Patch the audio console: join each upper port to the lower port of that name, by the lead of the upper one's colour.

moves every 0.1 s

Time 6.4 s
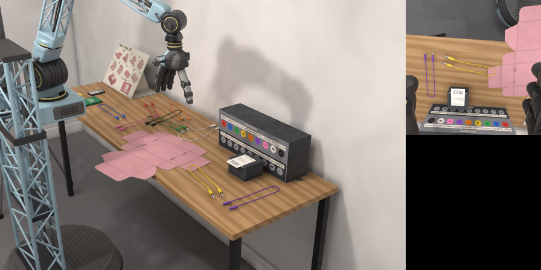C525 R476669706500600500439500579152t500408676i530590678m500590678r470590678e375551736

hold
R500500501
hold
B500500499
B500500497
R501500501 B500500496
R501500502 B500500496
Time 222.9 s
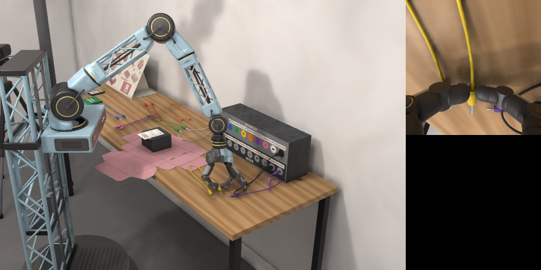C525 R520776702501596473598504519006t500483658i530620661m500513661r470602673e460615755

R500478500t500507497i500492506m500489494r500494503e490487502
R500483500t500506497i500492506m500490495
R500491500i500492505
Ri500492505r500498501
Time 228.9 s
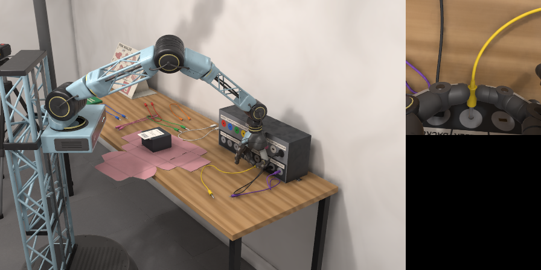C525 R563770739506600502438502578006t500483658i530594676m500513661r470595676e471631710

R504499503
R505499503
R506499504
R506499504
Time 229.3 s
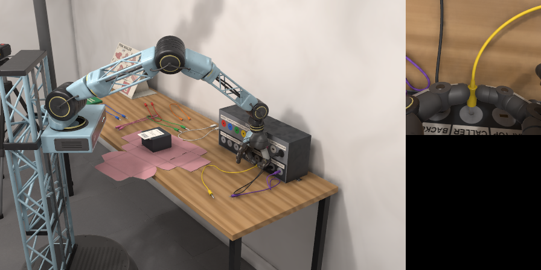C525 R564769740506600502438502578006t500483658i530594676m500513661r470595676e471632711

R506499504t500509495m500486492
R505499504t500510494m500484490
Rm500481488
Ri500501500r500501500
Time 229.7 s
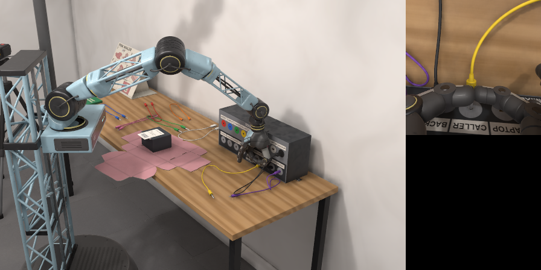C525 R566769742507600504438502578000t500490654i530595676m500508658r470595676e472632711

Rt500504500i500503499m500488494r500503498
Rt500505499i500505498m500488494r500505498
R502500501i500505497m500487493r500505497
Rt500506498i500504498m500486492
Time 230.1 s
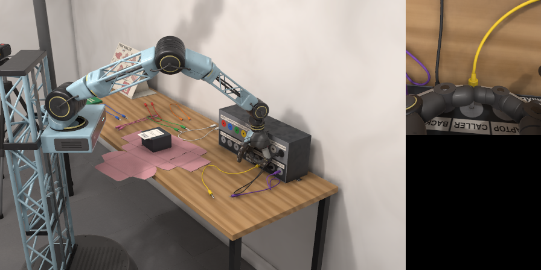C525 R566769742508600503438502578000t500490655i530599674m500507658r470598675e472632711

Rt500507497m500485491
R501500501t500504498i500504498m500489493r500504498
Rt500496501i500512493m500500498r500506497
Rt500488503i500519488m500512501r500513492
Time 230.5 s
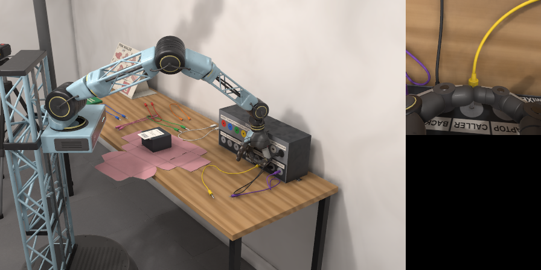C525 R566769742508600503438502578000t500489655i530604671m500507658r470602673e471632711

R500500501t500486504i500518487m500516502r500521486
Rt500489503i500513489m500514503r500520486
Rt500494501i500506495m500507501r500515488
R500500500t500498500r500506495
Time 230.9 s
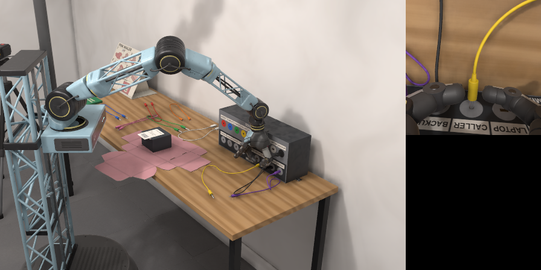C525 R566769742508600503438502578022t500477658i530620661m500522660r470624657e471632711

R499501500498500500500m500499500r500502498
R497502498498499497500i500504496m500499500
R494503497499498493500r500499501
R492504495500496489500t500501500m500499500
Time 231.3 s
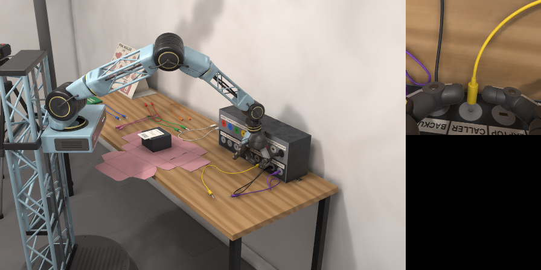C525 R565770741513599502437506577022t500476657i530622659m500521660r470625656e470629711

R491505494500496487500i500504496
R492504494500496488500i500503497
R493503496501496491500
R495502497501497494500
